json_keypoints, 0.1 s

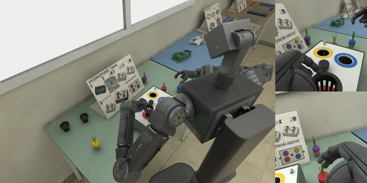R 444 -140 202, 11 76 -65, 99 -14 0, 54, tips 12 6 105, 20 72 105, 5 72 105, -8 34 56, -18 33 50. L 333 152 170, -21 -61 -76, -94 33 0, 35, tips 12 -7 105, 13 -71 105, 5 -37 53, -8 -36 47, -18 -35 42. Base. Camera -264 518 947, 66 -32 -68, -44 -90 0
{"right": {"points": [430.9, -230.5, 280.0, 407.4, -134.8, 202.3, 480.4, -144.9, 202.6], "thumb": [12.5, 5.7, 104.8], "index": [19.9, 72.3, 105.2], "middle": [4.9, 72.0, 105.5], "ring": [-8.4, 34.0, 55.7], "little": [-18.0, 33.1, 50.2]}, "left": {"points": [358.2, 225.4, 261.4, 306.8, 161.3, 169.8, 358.4, 143.3, 169.8], "thumb": [12.5, -6.8, 104.6], "index": [12.8, -70.6, 105.4], "middle": [5.2, -37.3, 52.9], "ring": [-8.2, -35.6, 47.3], "little": [-18.3, -35.3, 42.5]}, "base": [0.0, 0.0, 0.000]}

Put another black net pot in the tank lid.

{"right": {"points": [431.0, -230.6, 279.9, 407.4, -134.8, 202.3, 480.5, -145.0, 202.6], "thumb": [12.5, 5.8, 104.9], "index": [20.1, 72.1, 105.6], "middle": [4.9, 72.1, 105.5], "little": [-17.8, 33.2, 50.2]}, "left": {"points": [357.0, 225.3, 255.9, 312.8, 158.6, 164.4, 350.1, 145.6, 164.3], "thumb": [13.4, -20.9, 103.7], "index": [13.7, -56.8, 104.5], "middle": [5.2, -37.4, 52.9], "ring": [-8.4, -34.9, 47.9], "little": [-18.0, -35.4, 42.4]}, "base": [0.0, -0.1, 0.000]}
